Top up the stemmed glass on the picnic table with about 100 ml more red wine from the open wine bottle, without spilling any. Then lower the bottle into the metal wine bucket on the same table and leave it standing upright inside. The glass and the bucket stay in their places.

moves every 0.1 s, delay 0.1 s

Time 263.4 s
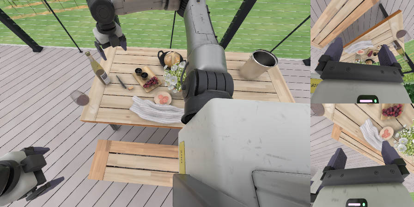C565 R451598360491600502577505564094e532557385 L418601244501599510436493577094e430567159 E414565

hold
B500497500
B500491499
B500482497
B500472495
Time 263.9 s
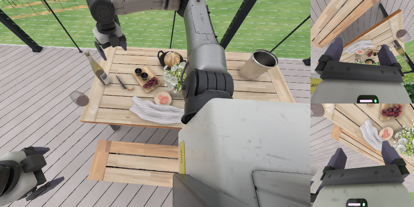C565 R451598359491600502577505564094e533557385 L418601243501599510436493577094e430567159 E414565

B500462495
B500454494
B501448493
B501443491
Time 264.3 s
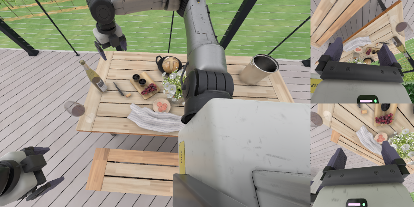C565 R451598359491600502577505564094e532557385 L418601244501599510436493577094e430567159 E414565

B501437491
B502434490
B503431490
B503430490
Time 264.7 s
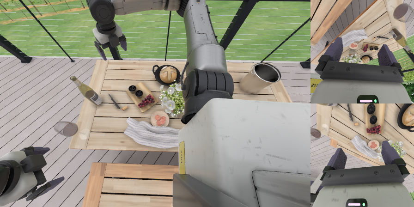C565 R451598360491600502577505564094e533557385 L418601244501599510436493577094e430567159 E414565

B503431490
B504432490
B504435491
B504439492
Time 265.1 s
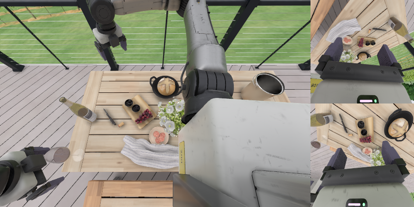C565 R451598360491600502577505564094e533557385 L418601244501599510436493577094e431567159 E414565

B505445492
B505452493
B503459494
B503467495
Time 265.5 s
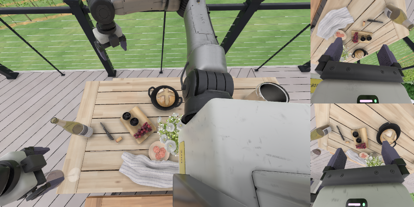C565 R451597360491600502577505564094e533557385 L418601244501599510436493577094e431567159 E414565

B503475496
B501485498
B500494499
hold
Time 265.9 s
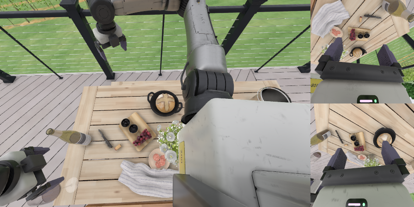C565 R451597360491600503577505564094e532557385 L418601244501599510436493577094e430567159 E414565

hold
hold
hold
hold
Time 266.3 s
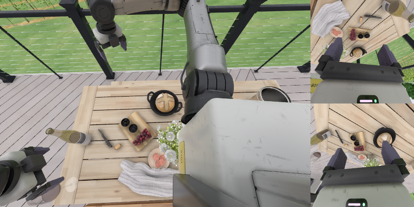C565 R451598360491600502577505564094e532557385 L418601244501599510436493577094e430567159 E414565

hold
E506499
E524497
E552494
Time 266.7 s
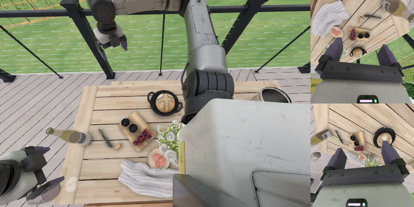C565 R455598361491600503579505562094e537557384 L418601246501599510438493578094e428567161 E416565

E584490
E613486
E636483
E653481
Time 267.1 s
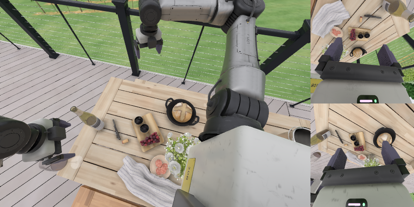C562 R510598367493600506597505524094e594558354 L430602277505599509476493597094e404568195 E440562

E662480
E661481
E652482
E635484
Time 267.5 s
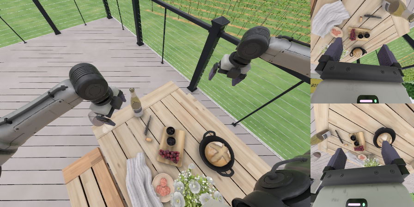C557 R591600327498600509590505457094e648559264 L472603309510599503543493590094e400569262 E479557

E609487
E578490
E545494
hold
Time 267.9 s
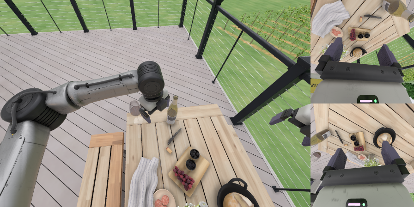C554 R620601283502600509566505425094e648560203 L503604312510599499574493567094e419570297 E502555

hold
hold
hold
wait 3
R501501501
